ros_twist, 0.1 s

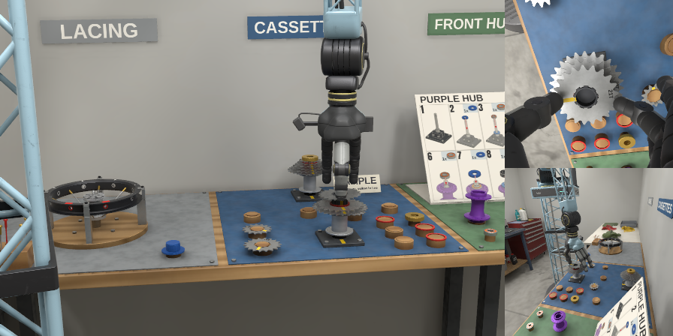R 571 273 121, -1 -1 -100, 45 90 -1, 65, tips 0 -46 170, 30 95 176, 0 42 171, -30 96 176. Base. Camera -48 -920 489, 32 92 -24, 94 -33 -2

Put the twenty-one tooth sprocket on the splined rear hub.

twist: {linear: {x: -0.005, y: -0.002, z: -0.001}, angular: {x: 0.00, y: 0.00, z: 0.00}}
gripper: {position: 0.050}
thumb: {thumb_x: 0.000, thumb_y: 0.000, thumb_z: 0.000}
index: {index_x: 0.000, index_y: 0.000, index_z: 0.000}
middle: {middle_x: 0.000, middle_y: 0.000, middle_z: 0.000}
ring: {ring_x: 0.000, ring_y: 0.000, ring_z: 0.000}
cmd_vel: {linear: {x: 0.000, y: 0.000}, angular: {z: 0.00}}
